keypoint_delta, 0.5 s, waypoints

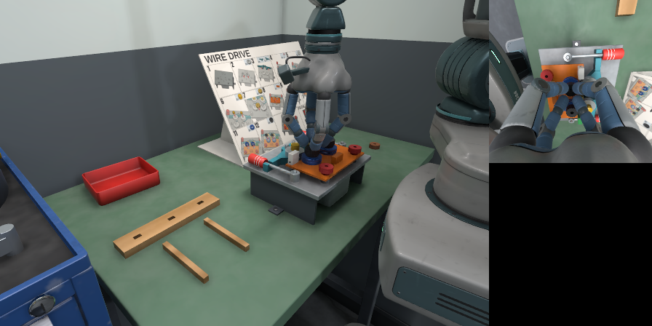R 131 225 545, 0 100 0, 2 0 100, 17, tips 0 -18 158, 18 0 157, 0 18 158, -18 0 158. Base. Camera 364, -1 45 89, 100 1 0

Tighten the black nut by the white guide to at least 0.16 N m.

R500501501537500517462500481t500500501i500500500m500500500r499500500 B501500500
